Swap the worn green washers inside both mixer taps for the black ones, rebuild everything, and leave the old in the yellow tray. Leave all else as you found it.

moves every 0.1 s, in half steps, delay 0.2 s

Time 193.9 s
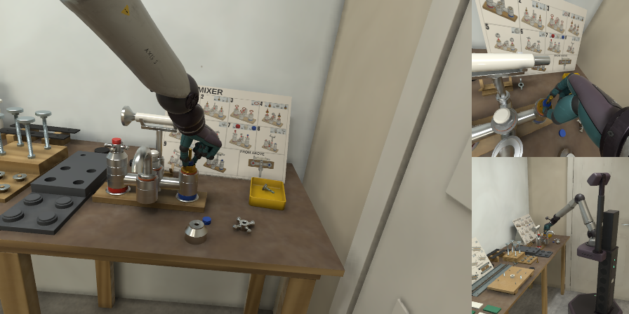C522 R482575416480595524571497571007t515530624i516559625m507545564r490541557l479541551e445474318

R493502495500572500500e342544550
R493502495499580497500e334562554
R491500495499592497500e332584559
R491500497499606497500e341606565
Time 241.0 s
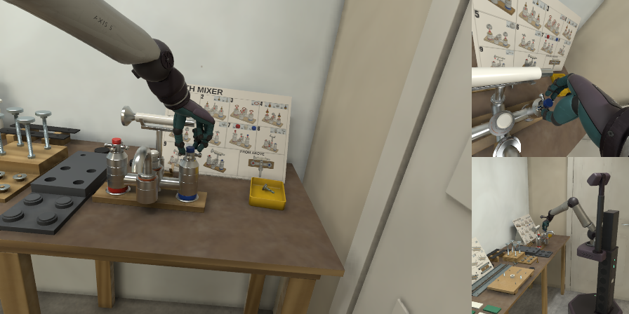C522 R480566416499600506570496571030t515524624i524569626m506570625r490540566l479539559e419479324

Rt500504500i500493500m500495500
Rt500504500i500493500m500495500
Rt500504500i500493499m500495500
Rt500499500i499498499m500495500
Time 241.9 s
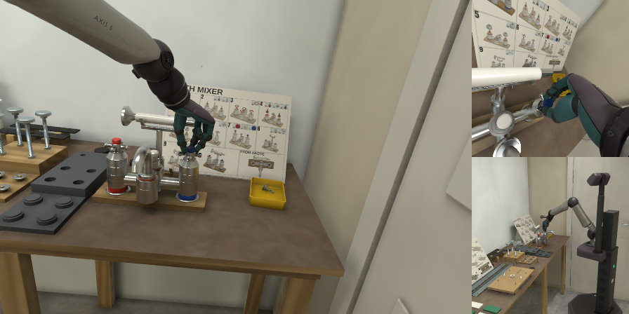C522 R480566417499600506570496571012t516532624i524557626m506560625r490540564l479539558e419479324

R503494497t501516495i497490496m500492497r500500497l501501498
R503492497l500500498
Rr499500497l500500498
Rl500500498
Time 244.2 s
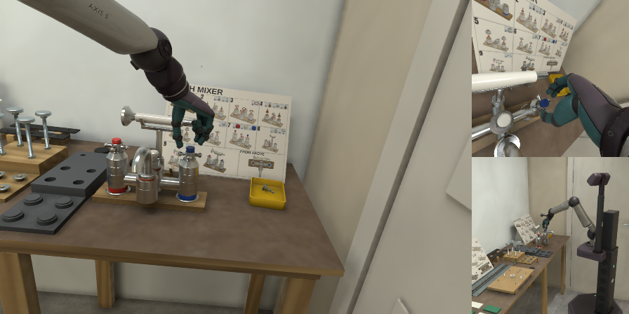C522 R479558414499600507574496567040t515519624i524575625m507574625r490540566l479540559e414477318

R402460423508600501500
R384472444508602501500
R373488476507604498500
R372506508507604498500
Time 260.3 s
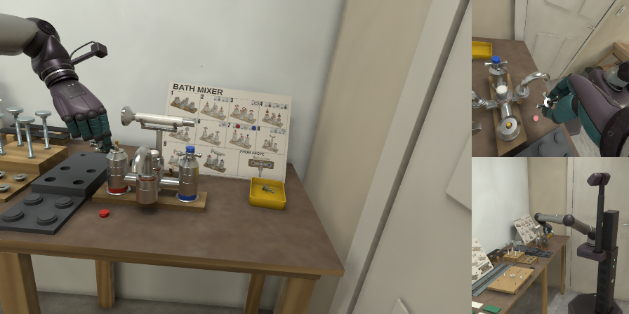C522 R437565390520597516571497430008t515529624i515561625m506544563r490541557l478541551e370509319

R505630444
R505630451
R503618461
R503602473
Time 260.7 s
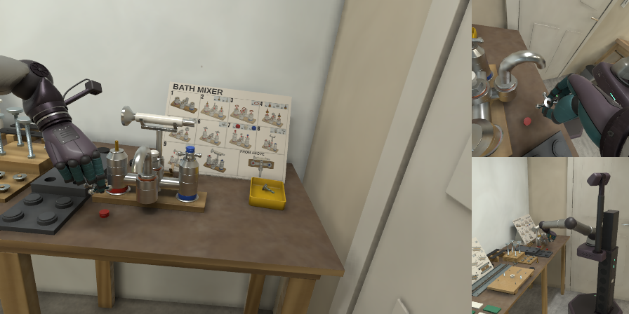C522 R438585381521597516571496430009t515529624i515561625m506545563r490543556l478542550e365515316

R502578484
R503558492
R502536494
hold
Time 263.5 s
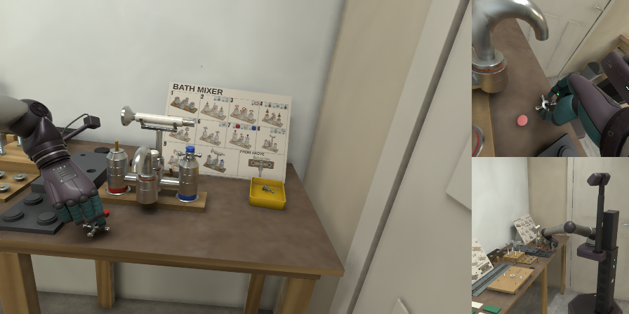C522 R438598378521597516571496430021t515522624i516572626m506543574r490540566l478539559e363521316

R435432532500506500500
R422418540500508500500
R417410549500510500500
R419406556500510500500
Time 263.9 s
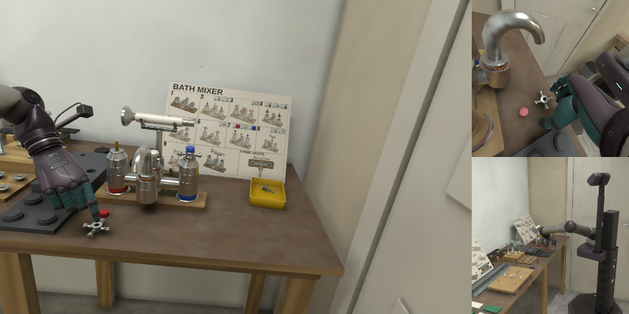C522 R430590382521597515569496428046t515505624i515589626m506543574r490540566l478539559e363519315

R433408570500510500500
R453412583502510501500
R489422598502510501500
R523436604502510501500
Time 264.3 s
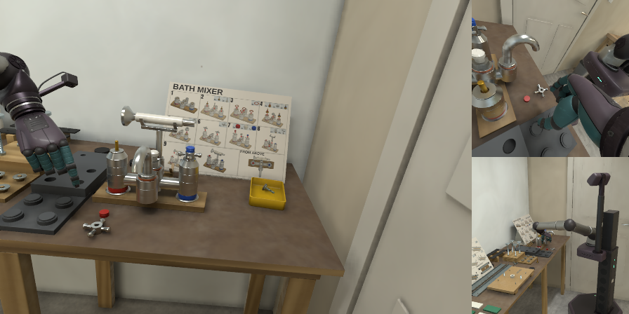C522 R419575393523596514565496424046t515505624i515589626m506543574r490540566l478539559e366517320

R561456598500510500500
R586476586499510502500
R594490569499510502500
R585496554
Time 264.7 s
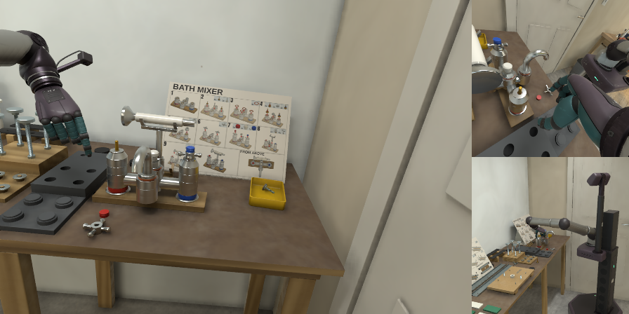C522 R424567408523596512561495421046t515505624i515589626m506543574r490540566l478539559e378518335

R559498531502504501500
R533498516
hold
hold
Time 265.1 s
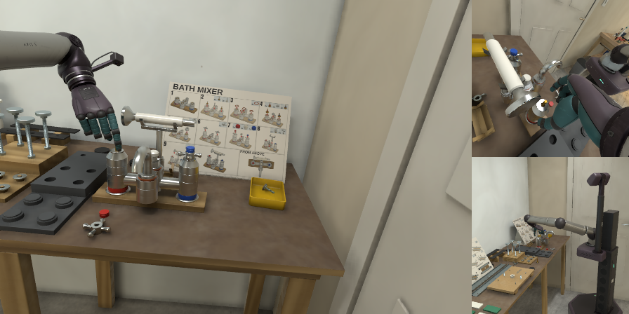C522 R435567415523597512558496419046t515505624i515589626m506543574r490540566l478539559e387520344

hold
hold
R501514496t500502500i500499500e495512502
R501528496t500509500i500493500m500500499r500500499l501500499e490520503
R501540496t500503500i500499500m500501500r499500500l501500500
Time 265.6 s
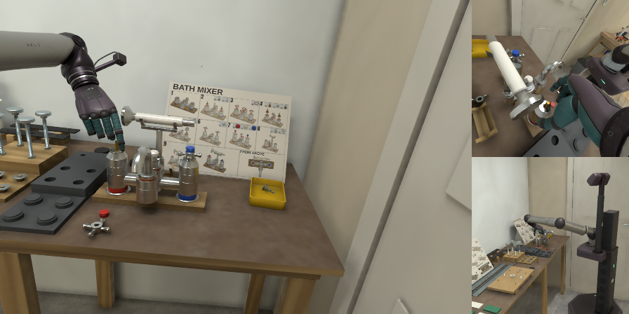C522 R436567416523597512558496419046t515505624i515589626m506543574r490540566l478539559e387520344

R501542498t500509500i500492500m500500499r500500499l501500499
R501536496t500499500i499500500m500500501r500500501l500500501
R501532496
R501522496
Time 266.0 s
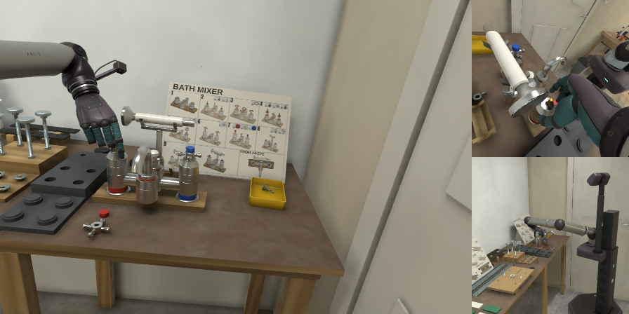C522 R435574415523597512558496419035t515513624i515582626m506544574r490540566l479539559e385524344

R501514498
hold
hold
hold
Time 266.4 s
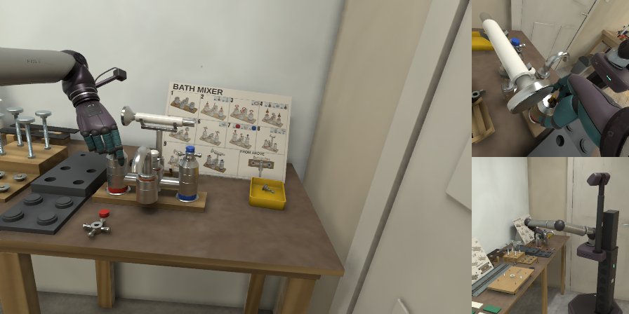C522 R435577415523597512558496419040t515509624i515585626m506544575r490540567l479539560e385525344

hold
R503500497e504494499
Re513480500
Re522464499
Re528456499
Re532454501
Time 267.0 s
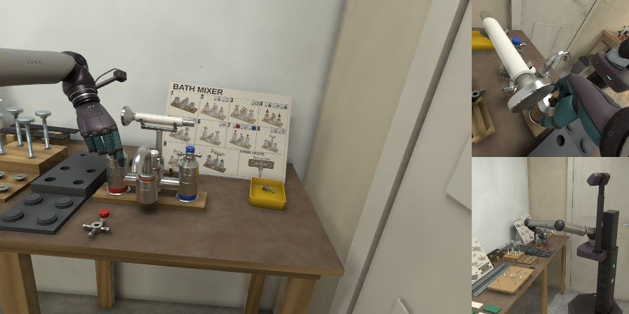C522 R436577415523597512558496419040t515509624i515585626m506544575r490540567l479539560e386523344

Re532458501
hold
R499498497
hold
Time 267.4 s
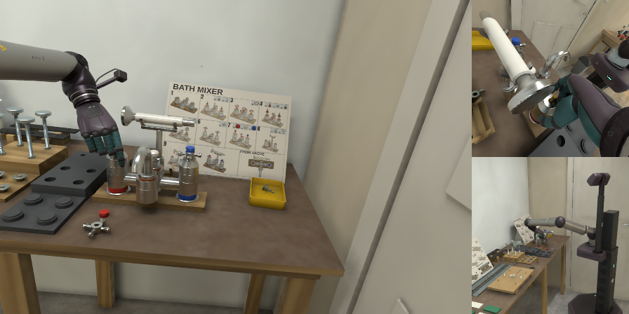C522 R436577415523597512558496419040t515509624i515585626m506544575r490540567l479539560e391516344

hold
hold
Rt500505500i501496500
hold
Ri500496500
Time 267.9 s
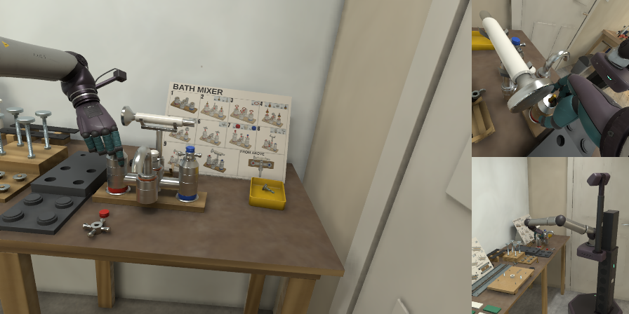C522 R435577415523597512558496419038t515510624i515584626m506544575r490540567l479539560e391515344

Rt500504500i500495500
Ri500495500
Rt500499500i500495500
Ri500494500
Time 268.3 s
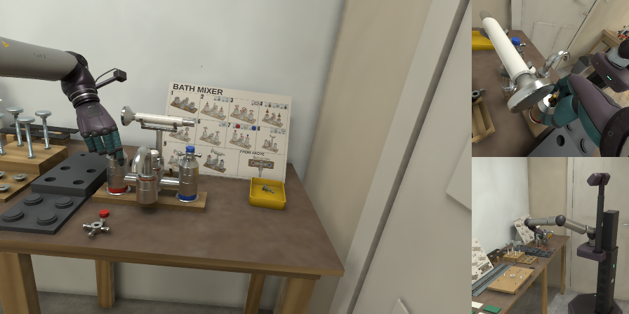C522 R435577415523597512558496419030t515515624i515577626m506544575r490540567l479539560e391515344

Rt500504499i500496499m500500499r500500499
Rt500511499i501491498m500500497r500500497l500500498
Rt501518498i502486497
R501494498i502485497m500500497r500500497l501500497
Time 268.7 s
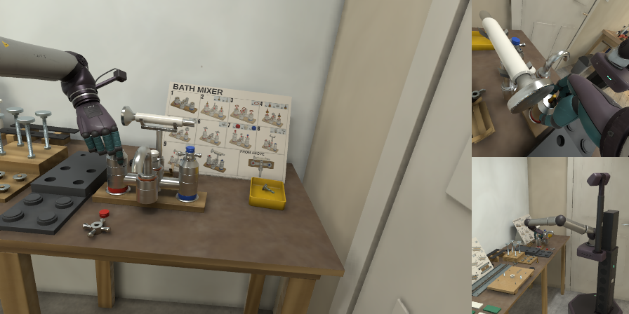C522 R435577415523597512558496419029t515515624i515575625m506544573r490540565l479539559e391515344

R501472498t501517498i502484497m500500497r500500497
R503450499m500500497r500500497l501501498
R503428497m500500497r500500497l501500498
R501420496t501516497m500500497r500500497l500500498
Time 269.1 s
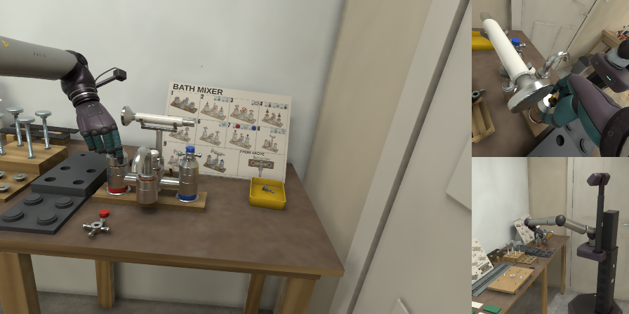C522 R435574416523597512558496419028t515516625i516574625m506544569r490540562l479540556e391514344

R501416496
R501410492m500500497r500501497l500500498
R508396471
R519386447m500500497l500501498
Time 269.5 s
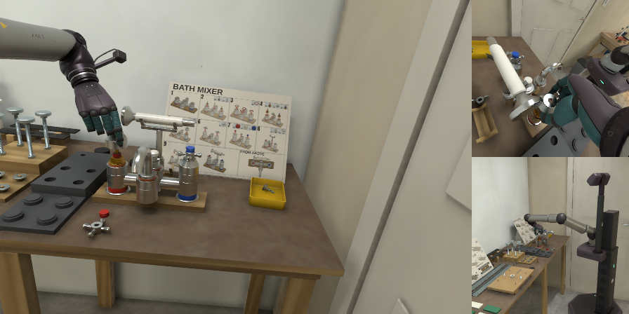C522 R436562415523597512558496419028t515516624i516574625m506544566r490540559l479540554e394510343

R560402426500502500500
R603432418m500501499r499501499l500501499
R643474421
R661506430
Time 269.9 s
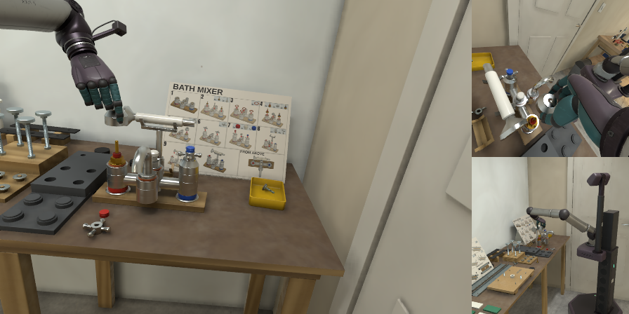C522 R442547407523597512558496418028t515516624i516574625m506544563r490541557l478541552e394499335

R662544439r500502499l500501499
R656576449501502498500
R644604458
R635624467
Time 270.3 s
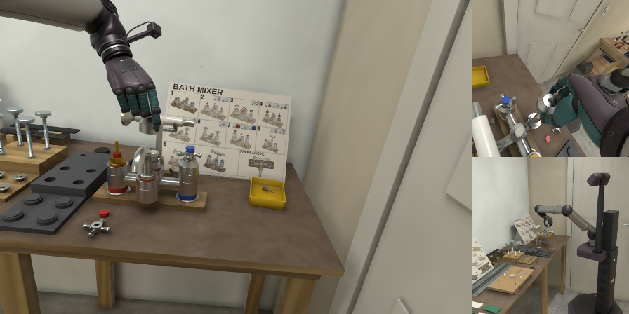C522 R467551397523597512557496418028t515516624i516574625m506545563r490543556l478542551e399493332

R627634471500502500500
R625640472
R624640474500502500500
R619638474
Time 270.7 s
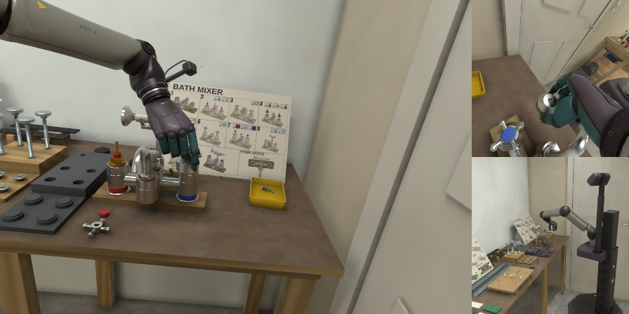C522 R487571392523597511557496418028t515516624i516574625m506545563r490543556l478542551e405498341

R599630478
R572620483
R542596489
R519572494
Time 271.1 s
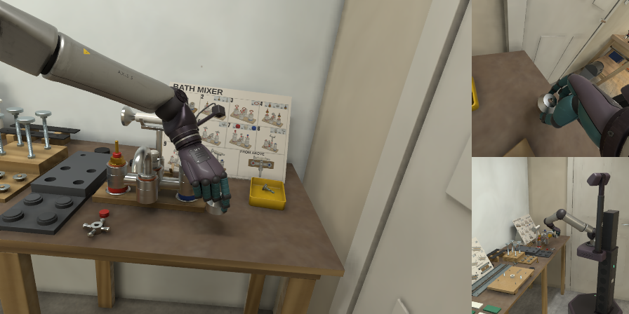C522 R503591389523597511556496417028t515516624i516574625m506545563r490543556l478542551e413508350

R508542496t502516498
hold
hold
hold
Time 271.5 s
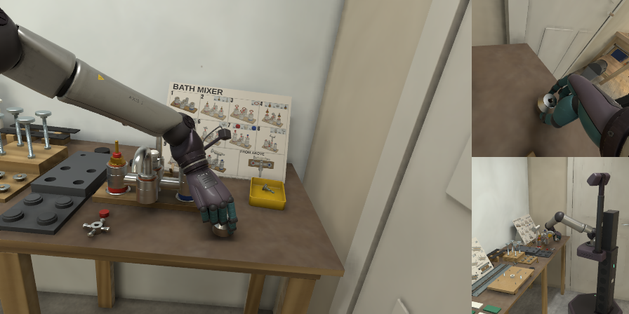C522 R506600389523597511556496417028t516516625i516574625m506545563r490543556l478542551e415513354

hold
Rt501512498i500488498
Rt500504500i500496500
Rt500499500i500501500
Rt500497500i501503500
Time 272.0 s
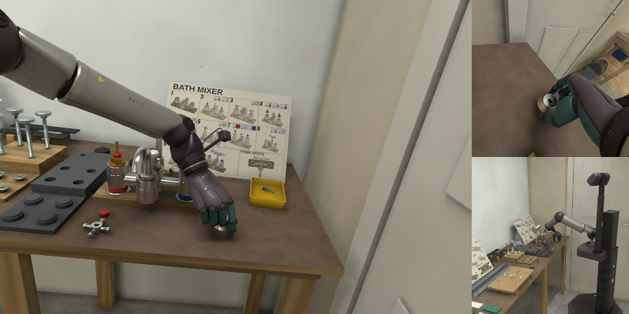C522 R506601389523597511556496417028t516516625i515575625m506545563r490543556l478542551e415513354

Rt500495500i501505500
Rt499491500i500510500m500499505r500498504l501498503
Rt499494500i499507500m500500506r500499503l500499503
Rt499498500m500500506r500498507l501498506
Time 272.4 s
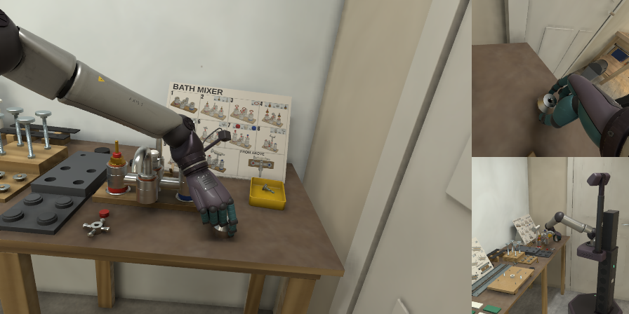C522 R506601389523597511556496417035t516512625i516579626m506545563r490543556l478542551e415513354

R501494498m500500506r500499504l500499504
R501466498m500499505r500500504
R496430499r500500502l500500502
R478400503r500500502l501499502
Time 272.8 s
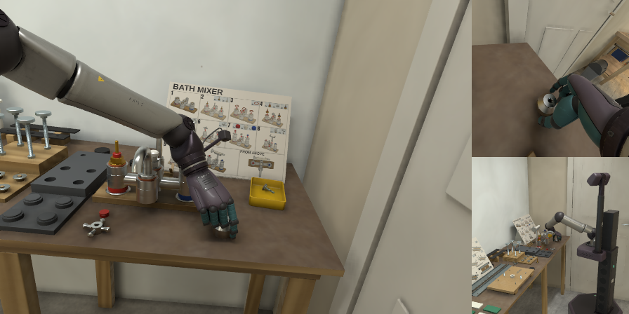C522 R506600389523597511556496417041t515508625i515585626m506544572r490541562l478540557e415512353

R453384507503500499500r500500502l501500502
R428384511503500497500r500500502
R408388514r500499501l500500501
R399392515501500496500
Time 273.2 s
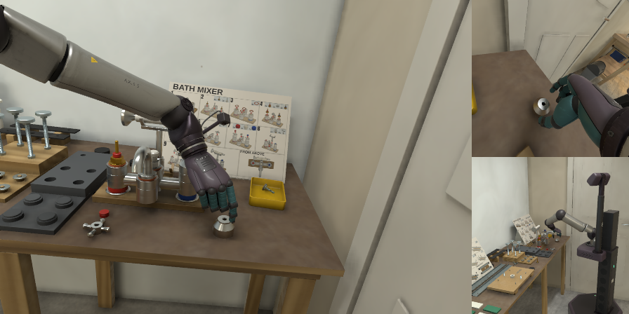C522 R502586389524596512556496417041t515508625i515585626m506543574r490541565l479539559e411504347

R394394518501500496500
R394394518501498496500
R392396517503498497500
R389400520503498497500
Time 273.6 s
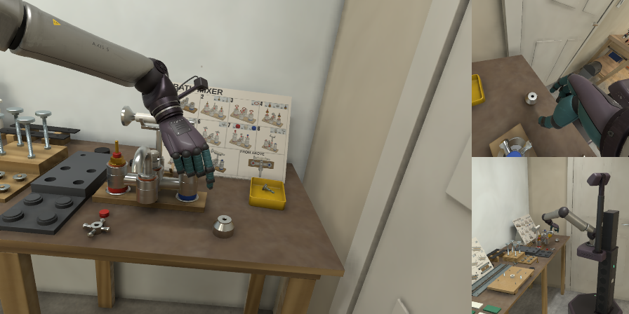C522 R486569392526596513556496417041t515508625i515585626m506543574r490540566l478539560e402497338

R383410524503500497500
R376428532501500496500
R370446539501500496500
R366472544501498496500
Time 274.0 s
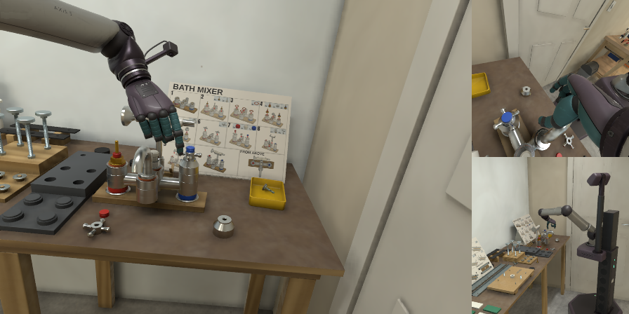C522 R468554396528595515557496418041t515508625i515585626m506543574r490540566l478539560e396494331

R366496550503498497500
R377530558503498497500
R398556566
R428576566503498499500
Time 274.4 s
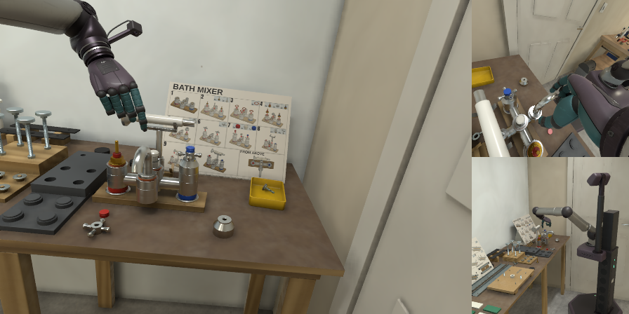C522 R447549404530594516558496418041t515508625i515585626m506543574r490540566l478539560e391499332

R458580557503498499500
R481560536
R494534517
R499512504
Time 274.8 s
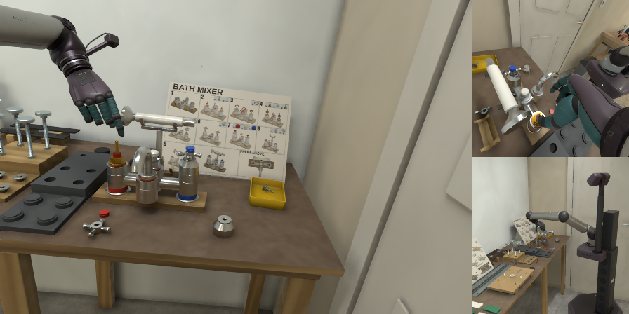C522 R436560414531593517558496419041t515508625i515585626m506543574r490540566l478539560e389509339

hold
hold
hold
R501516498500508500500t500509500i500489500
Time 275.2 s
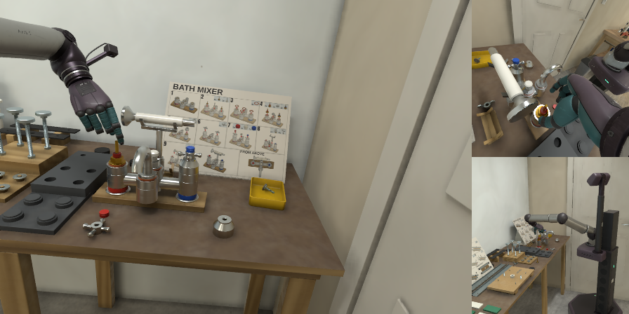C522 R435563415531593518558496419041t515508625i515585626m506543574r490540566l478539560e389510340

R500532500500516500500
R500548500500522500500t500509500i500496500
R500552500500524500500t500499499i500497499
R501548498500522500500t501504499i501492499m500500499r500500499l500500499
R501544498500522500500t500500499i500498500m500500501r500500501l501500500
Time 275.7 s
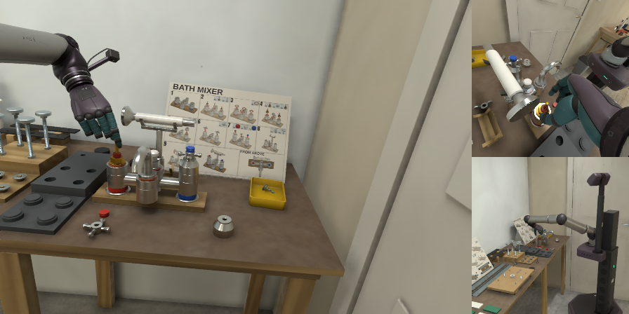C522 R435568416533593515552496414028t515517625i515576626m506543574r490540566l478539560e391514344

R501538498500518500500t500508499i500494499m500500499r500500499l501500499
R501530498500514500500t500502500i500503500m500500501r500500501l501500500
R501522498500510500500i500502500
Rl500500501
